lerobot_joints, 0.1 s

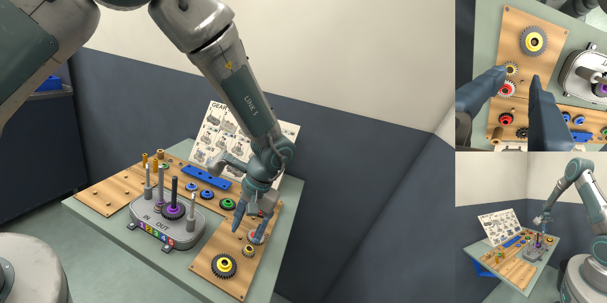R joints 60 36 102 5 48 -42, 310 -451 75, 1 12 -99, 37 92 11, 45. Torso joints 198. Base. Camera -104 -390 503, 89 0 -45, 8 -98 16
{"j1.pos": 60.0, "j2.pos": 35.8, "j3.pos": 101.6, "j4.pos": 5.3, "j5.pos": 48.2, "j6.pos": -41.9, "grip.pos": 51, "t1.pos": 198.4, "forward.pos": 0.0, "left.pos": 0.0, "turn_left.pos": 0.0}

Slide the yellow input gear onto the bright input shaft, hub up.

{"j1.pos": 62.1, "j2.pos": 39.5, "j3.pos": 100.2, "j4.pos": 6.1, "j5.pos": 44.8, "j6.pos": -50.3, "grip.pos": 51, "t1.pos": 198.4, "forward.pos": 0.0, "left.pos": 0.0, "turn_left.pos": 0.0}
